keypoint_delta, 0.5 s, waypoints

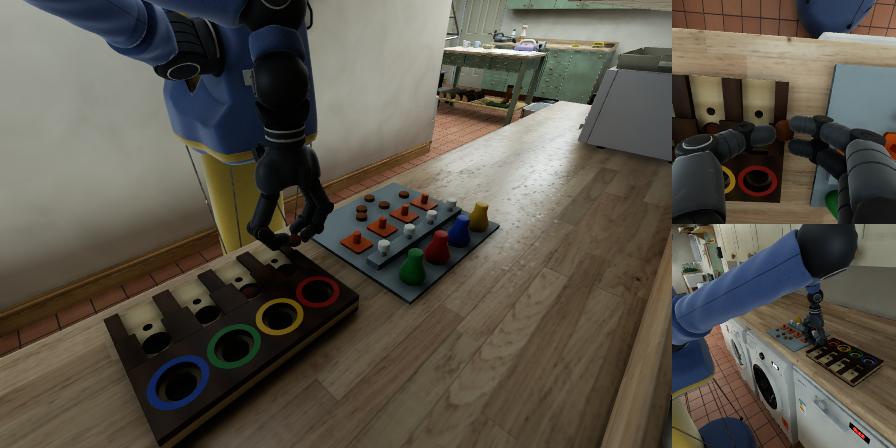R -74 340 477, 0 100 1, 72 -1 69, 14, tips 0 -21 159, 15 15 161, -15 16 160. Camera 1310, 0 54 84, 100 -1 0

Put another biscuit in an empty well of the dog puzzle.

R424501404509500507488500487t500509496i500494496m500494497
